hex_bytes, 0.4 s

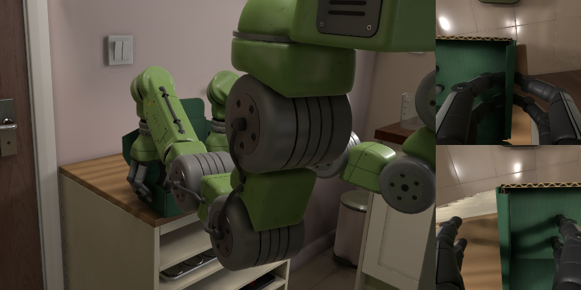R 28 439 1084, 1 100 2, -80 2 -60, 126, tips 19 -74 147, 18 73 146, -18 73 147, -18 -74 146. L -132 423 968, 0 100 0, -81 0 -59, 3, tips 18 11 143, 18 -9 143, -18 -9 143, -18 11 143. Base. Camera 1327, 1 29 96, 100 -5 0

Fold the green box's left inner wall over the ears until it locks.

80080080080080080011A80080080080080080080080D7F9800800800804805803800800800FFF7FF87284780075288A800752886800898874800800800
